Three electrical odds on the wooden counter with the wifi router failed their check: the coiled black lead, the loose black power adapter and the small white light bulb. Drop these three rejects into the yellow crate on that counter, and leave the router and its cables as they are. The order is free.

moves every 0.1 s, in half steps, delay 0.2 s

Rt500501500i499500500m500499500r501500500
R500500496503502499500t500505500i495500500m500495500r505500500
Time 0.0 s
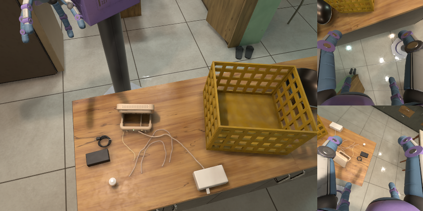C559 R417631400521568430404528499196t500390679i609500679m500609679r391500679 L558645535521593471426495433196t500610679i610500679m500390679r390500679

R501502489505502498500
R500506478511504497500i499500500m500499500r502500500
R502510465517508493500t500507502i489500503m500489503r511500503
R502514452523512489500t500501500i499500500m500499500r501500500
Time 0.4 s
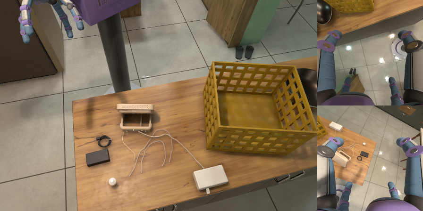C559 R417631399520570431404529501190t500395679i605500679m500605679r395500679 L558645535521593471426495433196t500610679i610500679m500390679r390500679

R503516445529514488500t500506502i488500503m500487503r512500503
R505522433531516487500t500497499i503500499m500503499r497500499
R506524431532518485500i504500498m500504498r496500498
R509526433531518482500
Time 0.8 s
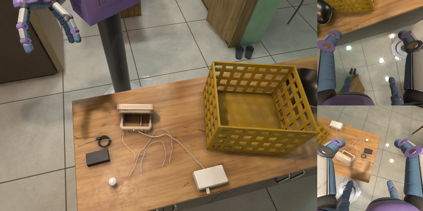C559 R418635389521580444407535515178t500400680i597500681m500597681r403500681 L558645534521593471426495433196t500610679i610500679m500390679r390500679

R512530432530518481500
R515536431528518481500
R520538434526520480500m500501500r499500500
R525540434527520478500
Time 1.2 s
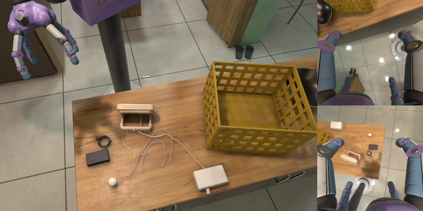C559 R420642375525589461415539536188t500396679i603500679m500603679r397500679 L558645534521593471426495433196t500610679i610500679m500390679r390500679

R528542436525520477500
R531544439523520476500
R531548439524522474500
R533550440523522473500
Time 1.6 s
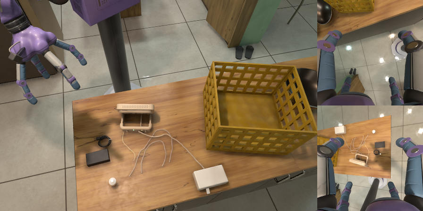C559 R425651362534591475429543556189t500396679i603500679m500604679r396500679 L558645535521593471426495433196t500610679i610500679m500390679r390500679

R534552443522522475500
R534554446520522474500
R534556446519522472500
R534556450519522472500
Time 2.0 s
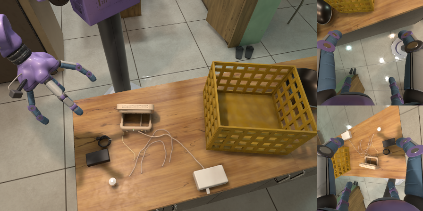C559 R432661350547587484447542573189t500396679i603500679m500604679r396500679 L558645535521593471426495433196t500610679i610500679m500390679r390500679

R533556454519524472500
R533558458516524472500
R529560461516524472500
R525558464515526471500
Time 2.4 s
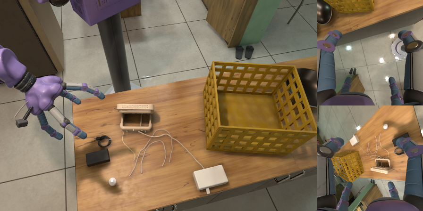C559 R440673339561578487469539587189t500396679i603500679m500604679r396500679 L558645535521593471426495433196t500610679i610500679m500390679r390500679

R524558467515526471500
R519556472514528473500
R517556475514528473500
R514554482512528472500
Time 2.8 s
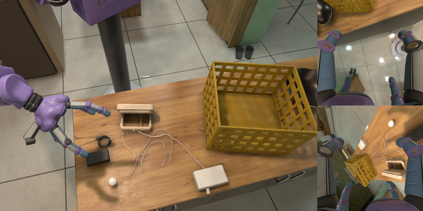C559 R445685332573566483492532594189t500396679i603500679m500604679r396500679 L558645535521593471426495433196t500610679i610500679m500390679r390500679

R509552487511530474500
R505550491511532474500
R502548496513532475500
R500546500512530477500
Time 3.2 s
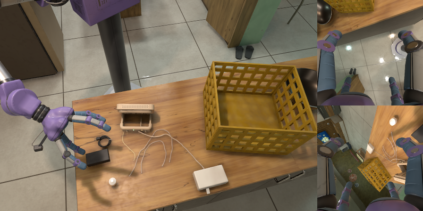C559 R447696327579554473518522596189t500396679i603500679m500604679r396500679 L558645535521593471426495433196t500610679i610500679m500390679r390500679

R496544503511532479500
R495544504513532480500
R495542506513532480500
R492542507514534482500
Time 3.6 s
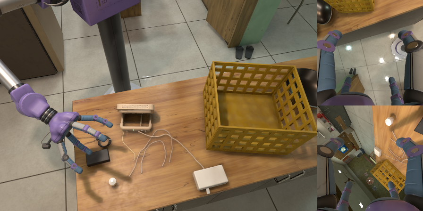C559 R447705327580544458542509590189t500396679i603500679m500604679r396500679 L558645535521593471426495433196t500610679i610500679m500390679r390500679

R491538509514534482500
R489536508515534483500
R489534508514534485500
R491530509516534486500
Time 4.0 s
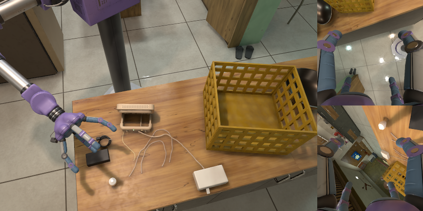C559 R445713328573539444563493577189t500396679i603500679m500604679r396500679 L558645535521593471426495433196t500610679i610500679m500390679r390500679

R493528510516534486500
R492526507518534487500
R492526507520534488500
R492524507521532490500
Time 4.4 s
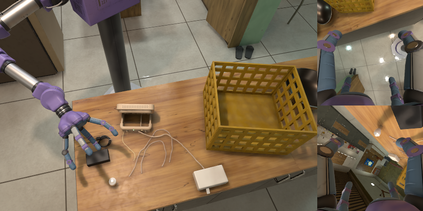C559 R442720329562539432579477557189t500396679i603500679m500604679r396500679 L558645535521593471426495433196t500610679i610500679m500390679r390500679

R492524507522532491500
R493524505524532492500
R493526505526530493500
R495526504527530496500
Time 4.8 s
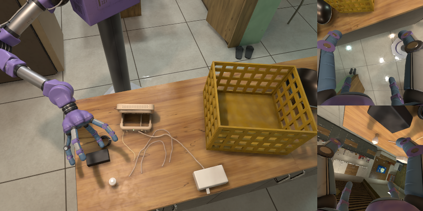C559 R440725330548547425587463533189t500396679i603500679m500604679r396500679 L558645535521593471426495433196t500610679i610500679m500390679r390500679

R495526502529528497500
R497528501529528497500
R496528498530528499500
R499528497530526499500
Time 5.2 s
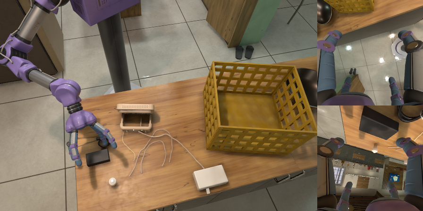C559 R438731331534560428589456506189t500396679i603500679m500604679r396500679 L558645535521593471426495433196t500610679i610500679m500390679r390500679

R500526496530524499500
R499526497527522500500
R501522498524520501500
R501518498520516501500
